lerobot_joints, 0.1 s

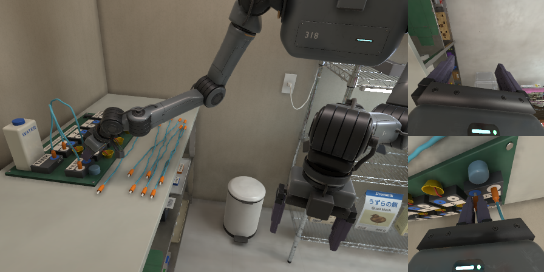R joints -4 19 32 76 30 -59 30, 307 -736 71, 1 -62 -78, 100 3 -1, 12. L joints 32 -14 -32 74 20 -110 15, 534 -31 226, 0 0 -100, 0 100 0, 94. Torso joints 616. Base. Camera 905 -124 590, -84 -25 -48, -32 95 6
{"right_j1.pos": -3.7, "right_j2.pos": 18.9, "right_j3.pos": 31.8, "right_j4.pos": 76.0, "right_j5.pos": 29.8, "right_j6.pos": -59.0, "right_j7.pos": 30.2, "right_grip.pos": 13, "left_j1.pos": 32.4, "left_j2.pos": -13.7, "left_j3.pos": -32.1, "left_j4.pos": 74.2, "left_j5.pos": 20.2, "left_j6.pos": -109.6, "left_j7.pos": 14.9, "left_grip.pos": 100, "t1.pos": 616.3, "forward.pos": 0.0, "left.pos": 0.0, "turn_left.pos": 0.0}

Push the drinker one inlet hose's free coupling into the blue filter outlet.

{"right_j1.pos": -3.5, "right_j2.pos": 18.3, "right_j3.pos": 32.1, "right_j4.pos": 74.8, "right_j5.pos": 29.2, "right_j6.pos": -58.3, "right_j7.pos": 30.4, "right_grip.pos": 0, "left_j1.pos": 32.3, "left_j2.pos": -13.5, "left_j3.pos": -32.1, "left_j4.pos": 74.3, "left_j5.pos": 20.2, "left_j6.pos": -109.7, "left_j7.pos": 14.9, "left_grip.pos": 100, "t1.pos": 616.2, "forward.pos": 0.1, "left.pos": 0.0, "turn_left.pos": 0.0}
